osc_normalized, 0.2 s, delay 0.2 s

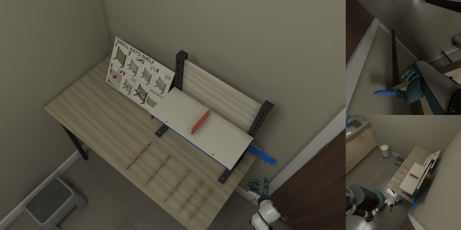R 515 -545 10, 60 -78 -14, 27 36 -89, 34, tips 15 23 124, 21 71 126, 4 71 126, -12 72 122, -28 74 109. Base. Camera 392 99 1410, 43 -29 -86, -55 -84 2

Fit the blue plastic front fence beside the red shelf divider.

[0.080, -0.145, -0.023, -0.208, 0.154, 0.007, 0.30, 0.000, 0.000, 0.000, 0.000, 0.000, 0.000, 0.000, 0.000, 0.000, 0.000, 0.000, 0.000, 0.000, 0.000, 0.000, 0.000, 0.000, 0.000]
